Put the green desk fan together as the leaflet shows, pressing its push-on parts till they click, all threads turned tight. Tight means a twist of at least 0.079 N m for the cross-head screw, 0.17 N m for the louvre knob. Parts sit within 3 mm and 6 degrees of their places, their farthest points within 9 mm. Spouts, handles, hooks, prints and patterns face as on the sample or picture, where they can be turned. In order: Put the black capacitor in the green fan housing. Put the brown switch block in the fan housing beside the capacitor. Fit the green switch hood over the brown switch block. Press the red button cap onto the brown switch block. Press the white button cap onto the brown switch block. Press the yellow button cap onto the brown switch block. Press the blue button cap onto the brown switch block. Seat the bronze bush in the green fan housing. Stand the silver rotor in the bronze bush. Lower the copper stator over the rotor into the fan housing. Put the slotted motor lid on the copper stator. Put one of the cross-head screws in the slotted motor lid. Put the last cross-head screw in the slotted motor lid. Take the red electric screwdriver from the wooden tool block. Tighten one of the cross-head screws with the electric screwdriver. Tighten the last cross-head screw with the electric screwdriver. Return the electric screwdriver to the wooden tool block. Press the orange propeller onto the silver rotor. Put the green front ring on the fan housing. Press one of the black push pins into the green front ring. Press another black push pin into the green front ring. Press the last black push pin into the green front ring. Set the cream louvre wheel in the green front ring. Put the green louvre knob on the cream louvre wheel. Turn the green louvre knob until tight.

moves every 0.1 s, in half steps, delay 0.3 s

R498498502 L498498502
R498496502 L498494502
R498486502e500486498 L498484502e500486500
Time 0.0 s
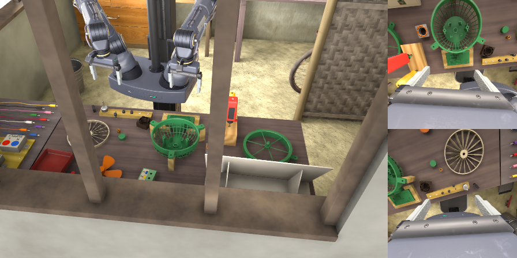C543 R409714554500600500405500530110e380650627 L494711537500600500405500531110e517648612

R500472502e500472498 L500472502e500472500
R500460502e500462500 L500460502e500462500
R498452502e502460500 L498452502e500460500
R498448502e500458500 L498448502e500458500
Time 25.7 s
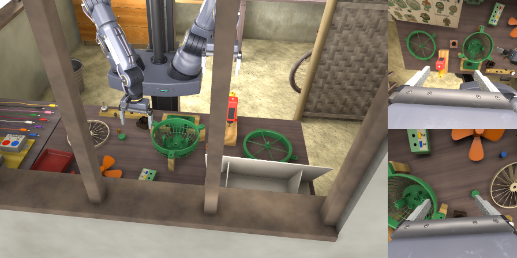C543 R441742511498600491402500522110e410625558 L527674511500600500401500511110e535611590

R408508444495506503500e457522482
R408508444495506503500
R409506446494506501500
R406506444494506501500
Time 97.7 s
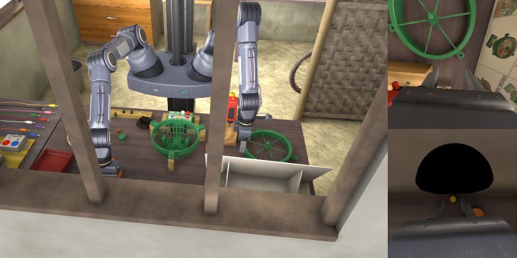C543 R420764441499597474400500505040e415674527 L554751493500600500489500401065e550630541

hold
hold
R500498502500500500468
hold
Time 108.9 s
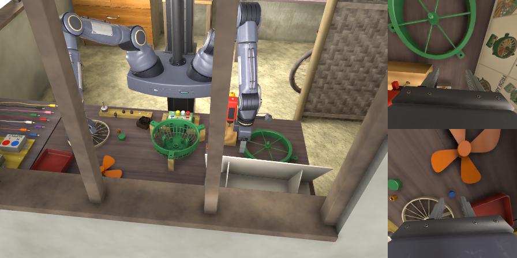C543 R390759494500600500446501416040e382649553 L554751493500600500489500401065e550630541

hold
hold
R502498500
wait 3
R501510504
R501522504
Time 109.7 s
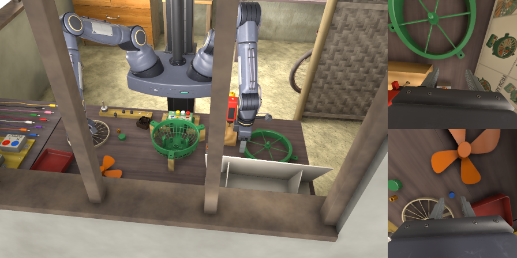C543 R391759494500600500446500416040e382649553 L554751493500600500489500401065e550630541

R499536504
R498542502
R500538502
R500526502
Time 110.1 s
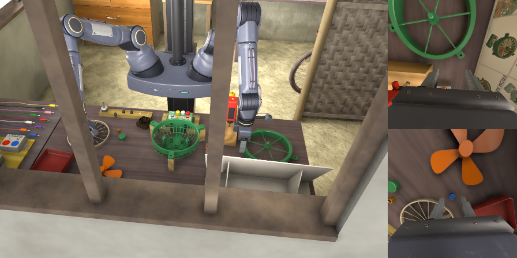C543 R391763494500600500446500416040e382651552 L554751493500600500489500401065e550630541

R500512502
hold
hold
R500498502500502502468
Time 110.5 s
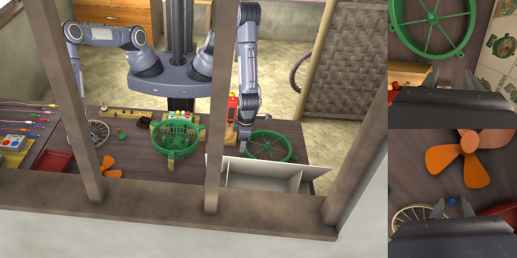C543 R391770494500600500446500416040e382655549 L554751493500600500489500401065e550630541

hold
R500500502500500500500
R500500502
hold
hold
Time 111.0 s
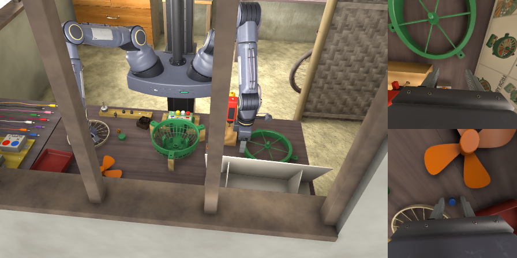C543 R391770494500600500445500416032e382656549 L554751493500600500489500401065e550630541

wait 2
R500490502
R503482503
R512468508
R526460517
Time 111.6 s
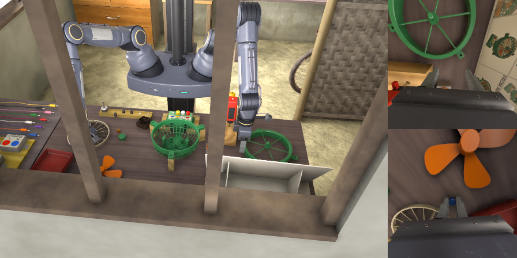C543 R391770494500600500446500416017e382656549 L554751493500600500489500401065e550630541

R550456532
R569460547
R581462554
R585466555
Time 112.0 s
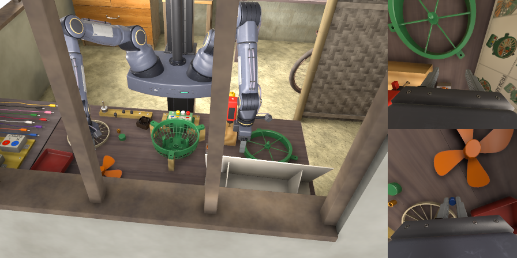C543 R395764497500600500446500416017e383651551 L554751493500600500489500401065e550630541

R583468554
R581468554
R583468556
R583468554500498500500e532468514
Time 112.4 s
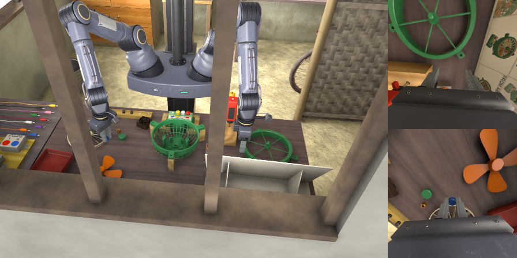C543 R412756508500600500446500416017e390639555 L554751493500600500489500401065e550630541

R585466555e534470513
R585468555
R585468555
R581468554
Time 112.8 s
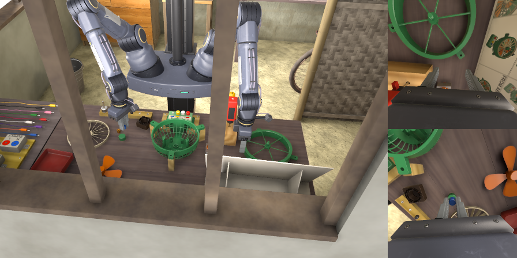C543 R430749520499600500446499416017e399630558 L554751493500600500489500401065e550630541

R581468554
R585468555
R583468554
R581468554
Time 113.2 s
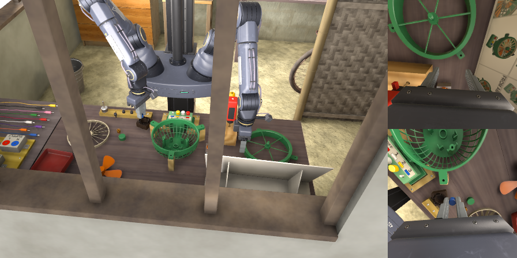C543 R449742531499600500446499416017e408624561 L554751493500600500489500401065e550630541

R581474554
R578484551502498498500
R562508542
R544536532
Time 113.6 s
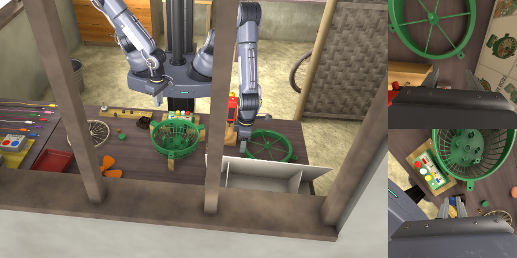C543 R469735544499600500446499416017e420618564 L554751493500600500489500401065e550630541

R524560517
R508568509
R501556504
R498534502498500500500
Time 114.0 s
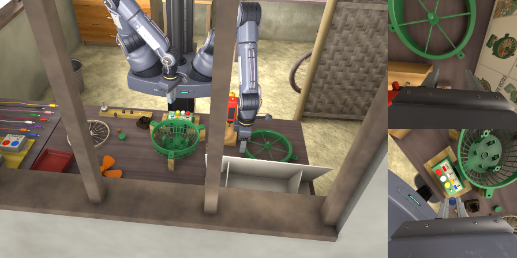C543 R479740551500600501447500415017e429619562 L554751493500600500489500401065e550630541

R498514500
hold
hold
hold
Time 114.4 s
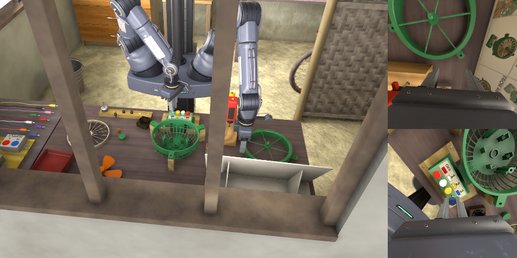C543 R480750551500600500447500415017e439624555 L554752493500600500489500401065e550630541

hold
R498500502
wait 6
R498500500
R498504500
R500506500
R500508502
R498510502
